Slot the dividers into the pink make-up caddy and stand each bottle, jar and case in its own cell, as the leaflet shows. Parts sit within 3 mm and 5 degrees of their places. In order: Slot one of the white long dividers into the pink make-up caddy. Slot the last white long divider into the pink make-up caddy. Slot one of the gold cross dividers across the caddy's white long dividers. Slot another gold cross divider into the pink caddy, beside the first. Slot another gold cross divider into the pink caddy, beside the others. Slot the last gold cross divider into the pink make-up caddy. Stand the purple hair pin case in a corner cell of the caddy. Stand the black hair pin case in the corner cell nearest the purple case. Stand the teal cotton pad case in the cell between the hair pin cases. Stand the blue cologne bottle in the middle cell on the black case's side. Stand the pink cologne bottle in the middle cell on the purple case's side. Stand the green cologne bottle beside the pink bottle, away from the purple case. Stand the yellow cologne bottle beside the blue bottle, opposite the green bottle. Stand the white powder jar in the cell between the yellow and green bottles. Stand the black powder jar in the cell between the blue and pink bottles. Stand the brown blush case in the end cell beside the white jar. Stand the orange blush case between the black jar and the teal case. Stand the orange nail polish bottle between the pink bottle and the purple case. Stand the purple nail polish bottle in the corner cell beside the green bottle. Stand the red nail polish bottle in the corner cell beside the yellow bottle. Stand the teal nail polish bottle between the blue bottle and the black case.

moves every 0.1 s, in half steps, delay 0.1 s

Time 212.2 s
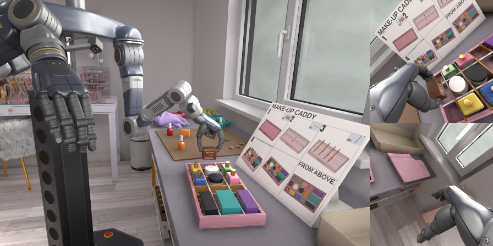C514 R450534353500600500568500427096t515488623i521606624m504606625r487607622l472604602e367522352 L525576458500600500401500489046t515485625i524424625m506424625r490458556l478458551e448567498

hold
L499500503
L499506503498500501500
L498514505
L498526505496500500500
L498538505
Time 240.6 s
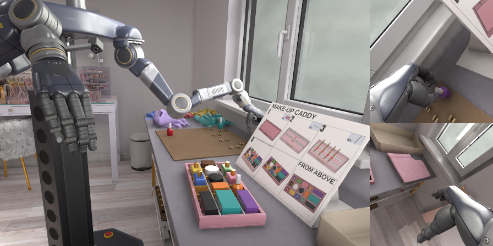C514 R451534353500600500568500427096t515488623i521606624m504606625r487607622l472604602e367522352 L586577521500600500402500518020t514470625i524436625m507436625r490460566l478461559e494544496

L498528501
L498534501
L498528501
L498518501
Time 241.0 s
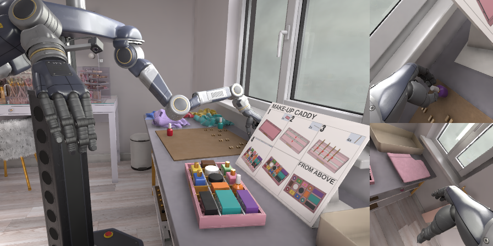C514 R451534353500600500568500427096t515488623i521606624m504606625r487607622l472604602e367522352 L586583521499600500402500518020t514470625i524436625m507436625r490460566l478461559e493545496

L498508501
hold
hold
Lt501494500i500504500m500504500
hold
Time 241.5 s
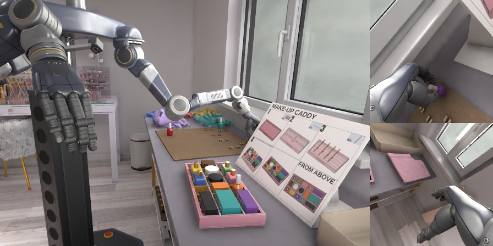C514 R451534353500600500568500427096t515488623i521606624m504606625r487607622l472604602e367522352 L586585521500600500402500518018t515469625i524436625m507436625r490460566l478461559e492546496

Lt500494500i500504500m500505500
Li500504500m500505500
Lt500495498i499502499m500502499
Lt501487495i499505498m499504497r500500497l501500498
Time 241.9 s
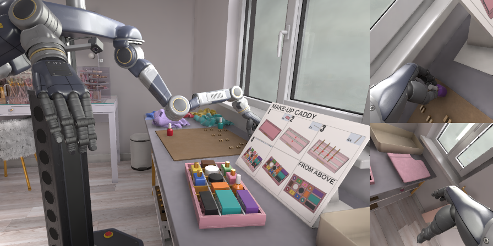C514 R451534353500600500568500427096t515488623i521606624m504606625r487607622l472604602e367522352 L586584521500600500402500518009t515465625i524441625m507441625r490460566l478461559e492546496

L498492501t502485494i499505498m499505497
L498482501r500500497l501500497
L488470495t501487495i499507497m500507497r500500497
L474462484499502498500t501487495i498508497r500500497l501500498
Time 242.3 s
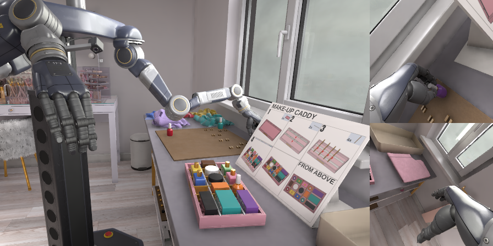C514 R451534353500600500568500427096t515488623i521606624m504606625r487607622l472604602e367522352 L585582521500600500402500518006t515461623i524441625m506441624r490460563l479461557e492545496

L453458468499504498500r500500497l500500498e474516471
L429460453500508500500t501485494i498509497m500508496r500500497l500500498
L412466441500510500500t502482493i498510497m500509496l500500498
L400474434500510500500t502480492i498511496m499510496r500499498l500499498
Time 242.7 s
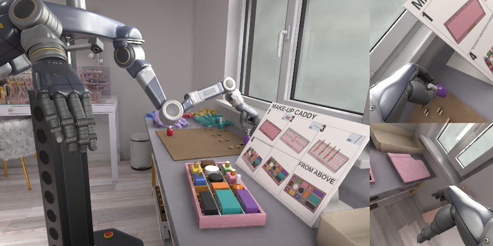C514 R451534353500600500568500427096t515488623i521606624m504606625r487607622l472604602e367522352 L573573512501600500402501522005t515461623i523441625m506441624r490460559l479461554e486550491

L398478430498510501500t502479491i498512496m499511495l500499498
L401480424497510499500t502480491r500499499
L413484416497510499500t502481492i499511496m500509495r500499499l500499499
L430488405498512501500t502482493m500509496e436522497
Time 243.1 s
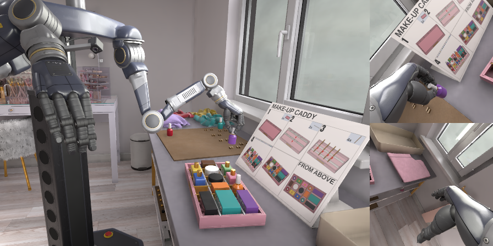C514 R450534353500600500568500427096t515488623i521606624m504606625r487607622l472604602e367522352 L552568496503600499404503529005t515461623i523441625m505442624r490459557l479460552e467559488

L447494395498512501500t501483493i498510496m500508496r499499499l500499499e450512494
L460500386500510500500t501484494i498509497r499499499e460508496
L471504394500510500500t501485495i498508497m500507497r500499499e470506495
L477508413498508501500r500498499
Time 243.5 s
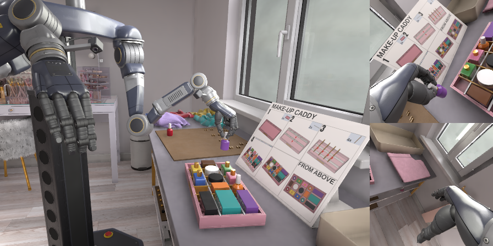C514 R451534352500600500568500427096t515488623i521606624m504606625r487607622l472604602e367522352 L540568469504600499408504538005t515461623i524441625m505442624r490458556l478458551e454563487

L485510438497506499500t501486495
L490512467t501487495m500506497
L495508487t501488495i498507497
hold
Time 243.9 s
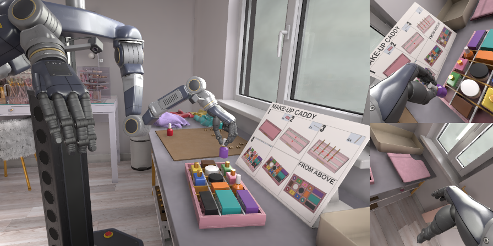C514 R450534352500600500568500427096t515488623i521606624m504606625r487607622l472604602e367522352 L538570460504600498409504540005t515461624i524442625m505442624r490457556l478458551e451564488

Lt501489496
Lt501486495i499508497
Lt501483494i499509497m500507497
Lt501483493m500508496
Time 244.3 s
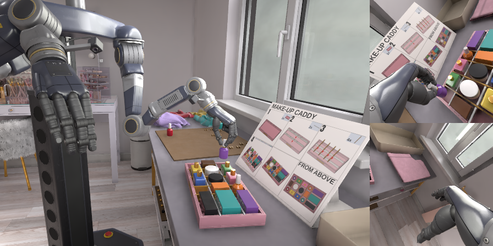C514 R450534353500600500568500427096t515488623i521606624m504606625r487607622l472604602e367522352 L538570459504600498409504540005t515461623i524442625m505442624r490457556l478458551e451564488

Li498510496
Lt501484494
L500500504
hold
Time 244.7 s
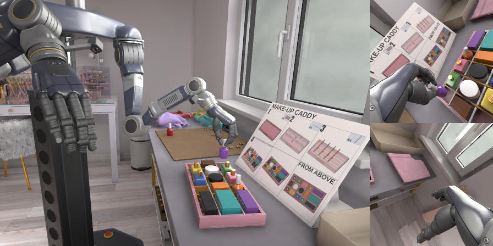C514 R450534353500600500568500427096t515488623i521606624m504606625r487607622l472604602e367522352 L538570459504600498409505540005t515461623i524442624m505442624r490457556l478458551e451564488

Lt501484494i498509497m500508497
hold
hold
L496506502t501486495i498508497
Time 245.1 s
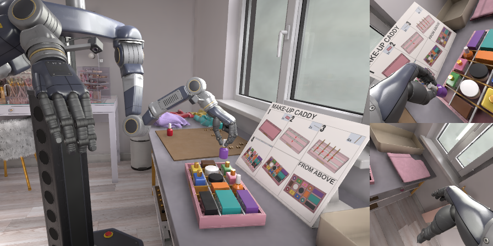C514 R450534353500600500568500427096t515488623i521606624m504606625r487607622l472604602e367522352 L538570460504600498409504540005t514461624i524442625m506442625r490457556l478458551e451564488

L496514502m500507497
L496528502499502498500t501487495
L498538501
L499542503m500506497
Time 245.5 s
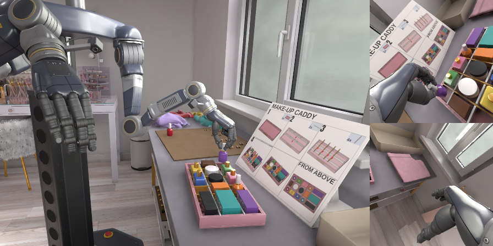C514 R450534353500600500568500427096t515488623i521606624m504606625r487607622l472604602e367522352 L537576459505600498409505541005t514462624i524442625m506442625r490457556l478458551e448565492

L499540503
L499532503
L499522503
L498512501
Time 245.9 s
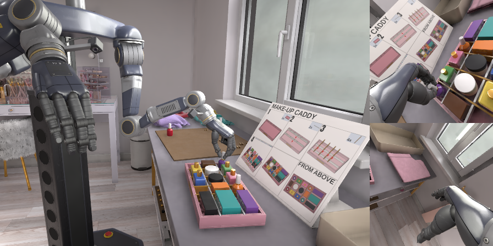C514 R451534353500600500568500427096t515488623i521606624m504606625r487607622l472604602e367522352 L537583459505600498409505541005t514462624i524442625m506442625r490457556l478458551e446566495

L498506501
L499502503
hold
hold
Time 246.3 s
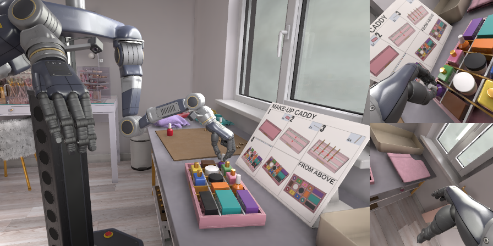C514 R450534353500600500568500427096t515488623i521606624m504606625r487607622l472604602e367522352 L537585459505600498409505541005t514462624i524442625m506442625r490457556l478458551e445566496

hold
Lt501493498i499504499m500504499
Lt500501500i500501500m500501500
Lt500501500i500499500m500498500
Lt500502500i500497500m500497500
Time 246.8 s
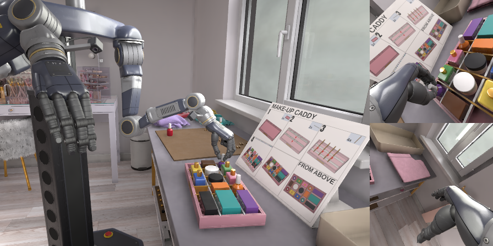C514 R450534353500600500568500427096t515488623i521606624m504606625r487607622l472604602e367522352 L537585459505600498409505541007t514463624i524441625m506442625r490457556l478458551e445566496

Lt500503500i500496500m500496500
Lt500503500i500496500m500496500
Lt500504500i500498500m500498500r500501501l500501501
Lt500504500r500501502
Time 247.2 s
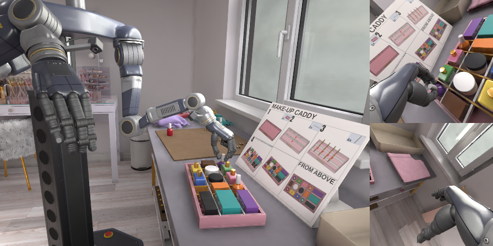C514 R451534353500600500568500427096t515488623i521606624m504606625r487607622l472604602e367522352 L537585460505600498409505541015t514467624i524437625m506437625r490457556l478458551e445566496

Li500499500m501499500r500502506l501502505
Lt501502500r500501504l501501504
L498494501r500501507
L498482501r500501505l500500502
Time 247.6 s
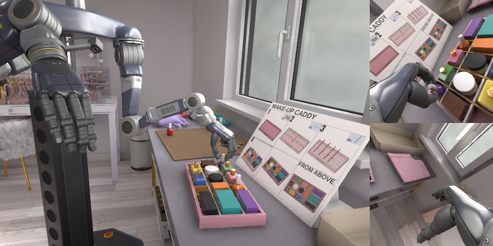C514 R450534353500600500568500427096t515488623i521606624m504606625r487607622l472604602e367522352 L537584459505600498409505541020t515470624i524436625m506436625r490459562l479460555e445566496

L499464503r500501503
L499444503r500500502l500500502
L493432513500498500500r500500501
L486434530500494500500l500500502
